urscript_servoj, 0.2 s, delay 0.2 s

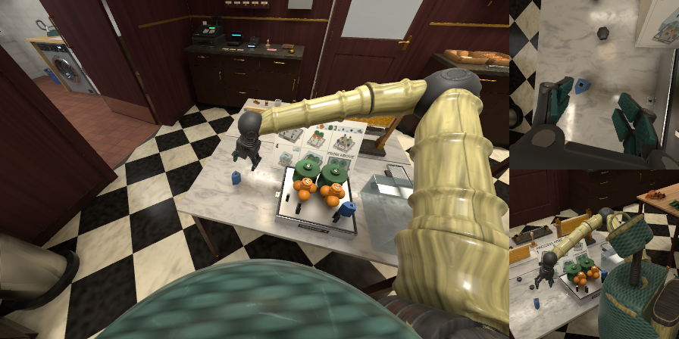R joints 108 36 70 121 81 68 119, 668 -22 182, 30 9 -95, -50 -84 -23, 77. Torso joints 630. Base. Camera 130 -8 699, 68 -7 -73, -10 -100 0
servoj([1.8830, 0.6232, 1.2252, 2.1064, 1.4068, 1.1862, 2.0802])
rq_move(81)
set_torso([0.630])
set_base([0.000, 0.000, 0.0000])

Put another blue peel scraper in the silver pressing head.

servoj([1.7704, 0.5413, 1.2151, 2.0335, 1.2484, 1.1134, 2.3443])
set_torso([0.631])
set_base([0.000, 0.000, -0.0002])
